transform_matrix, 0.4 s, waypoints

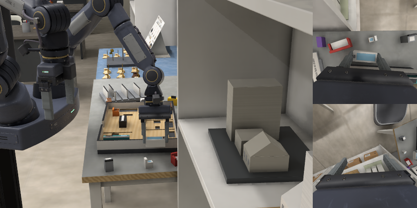R 386 -431 338, 0 0 -100, 0 100 0, 110. L 525 -19 80, 9 -30 -95, -97 -25 -1, 67. Base. Camera 888 -1392 709, -24 91 -33, 97 25 -2
right matrix: -1.000 0.000 -0.002 0.386 0.000 1.000 0.001 -0.431 0.002 0.001 -1.000 0.338; gripper: 0.110
left matrix: 0.229 -0.969 0.088 0.525 -0.922 -0.245 -0.300 -0.019 0.312 -0.012 -0.950 0.080; gripper: 0.067
base: 0.000 0.000 0.000

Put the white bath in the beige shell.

right matrix: -1.000 0.000 -0.001 0.386 0.000 1.000 -0.001 -0.431 0.001 -0.001 -1.000 0.338
left matrix: -0.173 -0.983 -0.052 0.521 -0.935 0.181 -0.305 0.058 0.309 -0.005 -0.951 0.099; gripper: 0.057
